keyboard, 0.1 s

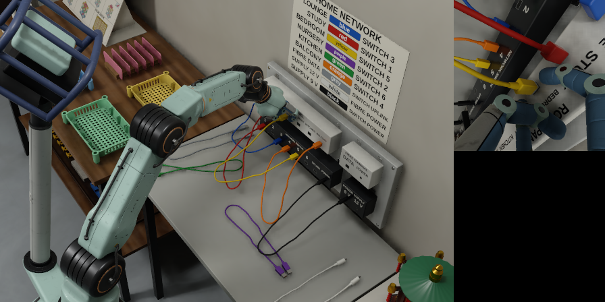R 183 1235 1419, 50 81 32, 63 -59 50, 36, tips 0 28 102, 26 6 140, -24 3 140. Base. Camera 1465, 0 70 72, 100 -1 0

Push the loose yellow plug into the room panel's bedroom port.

> z3 index -3 -1 1 middle 3 -1 0
